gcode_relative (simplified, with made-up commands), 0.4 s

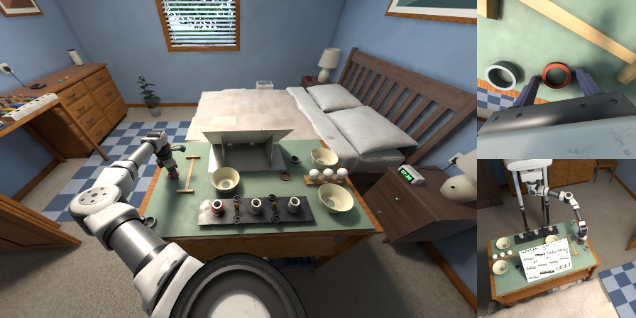R 782 337 28, 0 0 -100, -76 -64 0, 73. Base. Head 0 45. Camera 251 0 658, 71 0 -71, 0 -100 0

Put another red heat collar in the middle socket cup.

G91 G1 X0.0 Y0.0 Z0.0 A0.0 B0.0 C0.0 S30.5
